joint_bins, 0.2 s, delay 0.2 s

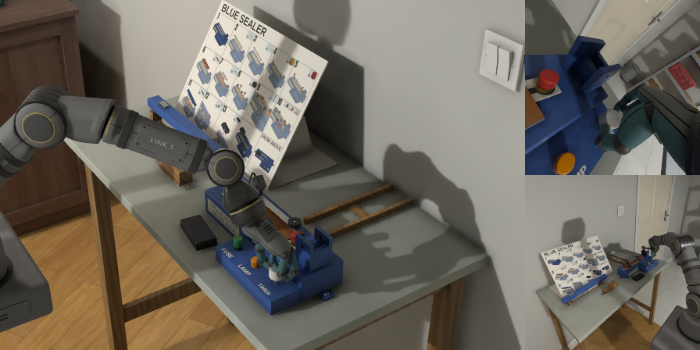R joints 32 38 -7 73 -27 41 54, 495 -389 53, 0 0 -100, 28 -96 0, 12, tips 17 21 91, 15 55 92, 5 38 53. Torso joints 418. Base. Camera -154 -1374 1018, 45 71 -54, 84 -54 0

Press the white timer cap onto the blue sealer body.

128 129 127 129 128 126 129 0 128 128 128 128 128 128 128 128 128 128 128 128 128
